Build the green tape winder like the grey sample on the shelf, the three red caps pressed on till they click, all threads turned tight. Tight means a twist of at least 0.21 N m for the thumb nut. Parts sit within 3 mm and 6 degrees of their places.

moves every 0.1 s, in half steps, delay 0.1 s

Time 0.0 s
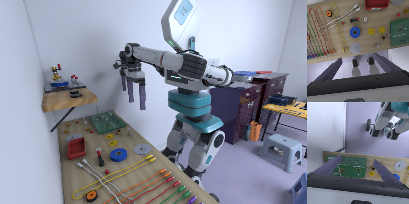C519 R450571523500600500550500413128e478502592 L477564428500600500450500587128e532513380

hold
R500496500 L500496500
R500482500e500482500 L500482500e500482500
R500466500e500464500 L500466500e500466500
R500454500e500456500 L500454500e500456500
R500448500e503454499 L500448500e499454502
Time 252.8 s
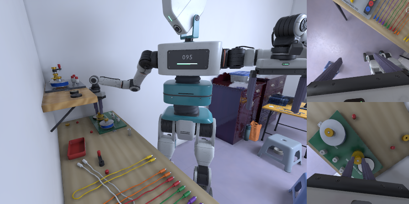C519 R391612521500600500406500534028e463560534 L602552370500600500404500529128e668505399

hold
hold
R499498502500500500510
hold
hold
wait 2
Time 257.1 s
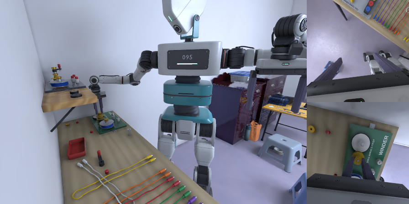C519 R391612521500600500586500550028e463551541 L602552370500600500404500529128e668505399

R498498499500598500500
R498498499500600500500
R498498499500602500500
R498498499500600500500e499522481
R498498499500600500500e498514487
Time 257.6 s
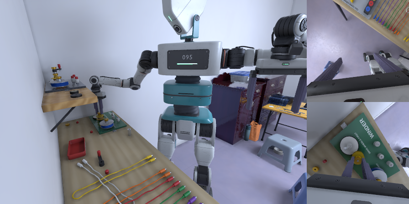C519 R391612521500600500595500469028e463558536 L602552370500600500404500529128e668505399

R498498499500600500500e498504495
R498498499500600500500e498494504
R498498499500600500500e498498499
R498498499500600500500e496500498
R498498499500600500500e498496504
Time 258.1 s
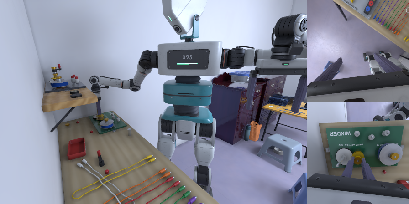C519 R391612521500600500520500402028e463560534 L602552370500600500404500529128e668505399

R497498501500600500500e497500501
R497498501500600500500e498500499
R497498501500602500500e498494504
R497498501500602500500e498500499
R497498501500602500500e498502499
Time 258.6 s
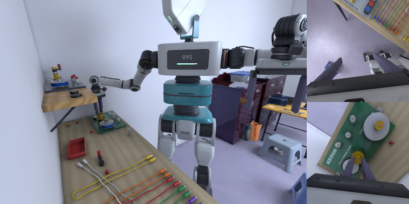C519 R391612521500600500432500427028e463560534 L602552370500600500404500529128e668505399

R500498500500602500500e499502497
R501498498500602500500e501502498
R499500497500578500500e500498500
R498500499500538500500
hold
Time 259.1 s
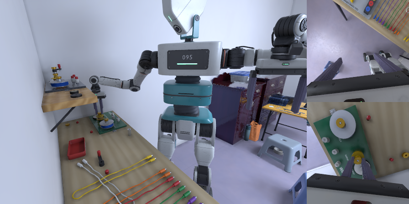C519 R391612521500600500400500496029e463560534 L602552370500600500404500529128e668505399

hold
R500500500500502500512
hold
hold
hold
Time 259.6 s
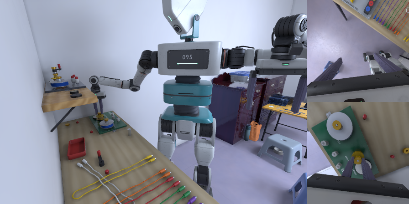C519 R391612521500600500400500501032e463560534 L602552370500600500404500529128e668505399

R500500500
hold
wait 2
R501486494499498502500
R505472482497494501492e498488512
R515470454493488501500e499478520
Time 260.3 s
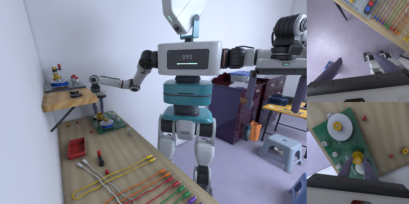C519 R391609519500600499400500500041e463559535 L602552370500600500404500529128e668505399

R526478423489482499500e502484514
R535488406486480497500e504498502
R539494399481482497500e503498504
R543500396479486496500e505506498
R545504397479488496500e506520485
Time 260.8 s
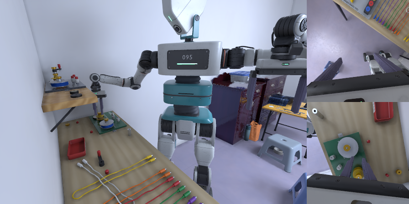C519 R401606494502599486401500484033e464557537 L602552370500600500404500529128e668505399

R545506395479490496500e506516489
R546506398479494496500e503506495
R548506399478496495500e506516488
R548508399478496495500
R548510399479498493500
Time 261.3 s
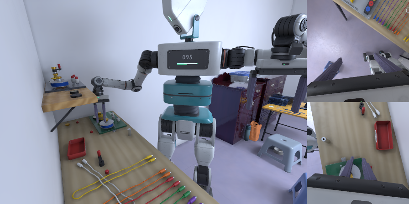C519 R413608466507594468403500477033e466562533 L602552370500600500404500529128e668505399

R546510398479500493500
R546510398478502495500
R545510400479502496500
R545510400479502496500
R541510400479502496500
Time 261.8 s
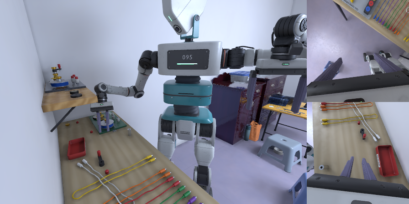C519 R426611438511586450402500478033e470572523 L602552370500600500404500529128e668505399

R539510399482502495500
R539510399482502495500
R537512398484502496500
R533512398486502497500
R528514398488500498500
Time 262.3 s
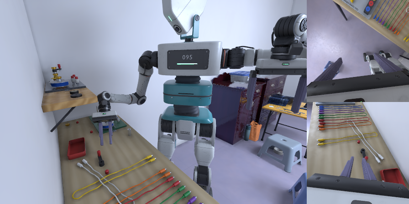C519 R436614409513577438402500480033e473581509 L602552370500600500404500529128e668505399

R526516398491498500500
R519516406496496500500
R514518421498494499500
R507520447
R502518470500498500500
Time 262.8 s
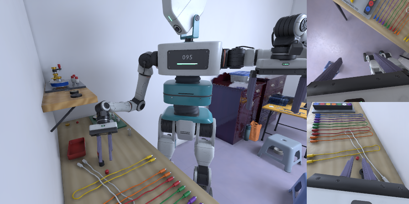C519 R441618387516574435403500477033e471585494 L602552370500600500404500529128e668505399

R500512487499498502500
hold
hold
hold
R505510491
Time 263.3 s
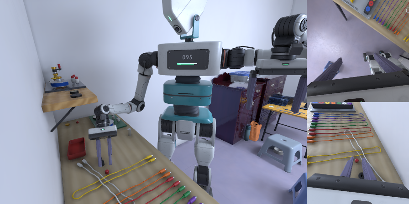C519 R441620385516574435403500476033e471585490 L602552370500600500404500529128e668505399

R508520484
R507522486e499500493
R504520493
R498512499500500500500
R500504500
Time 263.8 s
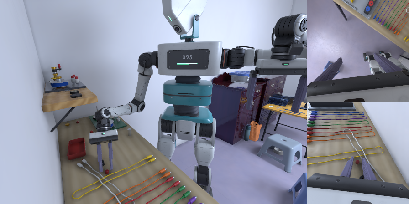C519 R443625382516574435403500476033e471585489 L602552370500600500404500529128e668505399

R500500500
R500500500500500500476
hold
hold
hold
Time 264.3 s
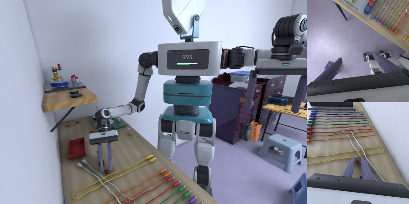C519 R443625382516574435403500476016e471585489 L602552370500600500404500529128e668505399

hold
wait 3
R499486506
R499474515500498500500
R498472544500494500500
R493480573501490498500
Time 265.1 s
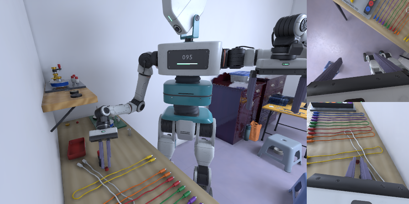C519 R442621387517574435403500474016e470584493 L602552369500600500404500529128e668505399

R491486592501488498500
R490490601500486500500
R491494604500486500500
R489494604500488500500
R489494604500488500500
